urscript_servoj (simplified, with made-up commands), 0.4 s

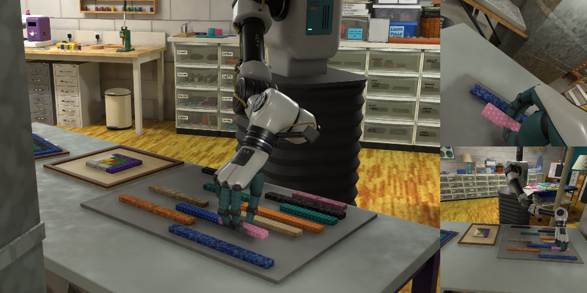R joints 37 17 58 -19 -76 61, 574 -478 896, 1 -1 -100, 39 -92 1, 18, tips 15 30 124, 24 63 125, 6 63 125, -10 41 59, -21 40 54. Torso joints 399. Base. Camera 1450 -902 1316, -88 38 -27, 40 92 0
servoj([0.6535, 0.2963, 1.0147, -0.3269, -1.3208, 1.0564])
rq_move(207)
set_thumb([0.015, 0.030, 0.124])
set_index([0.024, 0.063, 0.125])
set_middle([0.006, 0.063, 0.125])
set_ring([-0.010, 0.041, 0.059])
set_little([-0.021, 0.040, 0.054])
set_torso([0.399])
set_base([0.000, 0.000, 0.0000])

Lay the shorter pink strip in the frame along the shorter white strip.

servoj([0.5143, 0.4378, 1.2152, -0.1900, -1.5476, 1.2488])
rq_move(247)
set_thumb([0.016, 0.037, 0.123])
set_index([0.023, 0.060, 0.125])
set_middle([0.006, 0.059, 0.124])
set_ring([-0.010, 0.041, 0.058])
set_little([-0.020, 0.040, 0.054])
set_base([0.000, 0.000, 0.0001])
